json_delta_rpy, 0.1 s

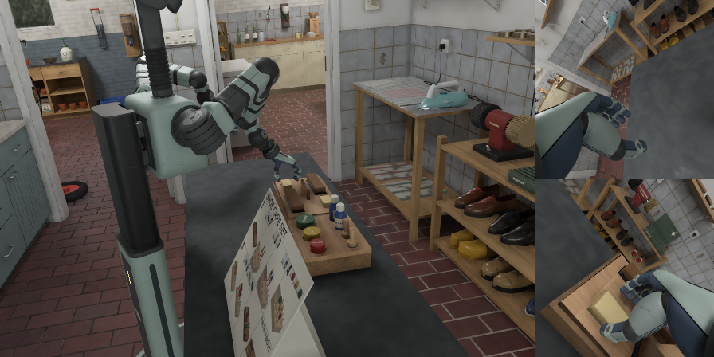R 453 -38 100, 0 0 -100, 93 -36 0, 52, tips 13 7 104, 18 72 106, 4 71 105, -11 72 102. L 423 322 203, 0 0 -100, -97 -26 0, 41, tips 13 -13 105, 17 -66 105, 3 -66 106, -10 -66 102. Base. Camera -373 -1269 728, 48 79 -39, 84 -54 -8

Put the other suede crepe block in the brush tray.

{"right": {"position": {"x": 0.1, "y": -0.3, "z": 9.1}, "grip": 0.64}, "left": {"grip": 0.51}}
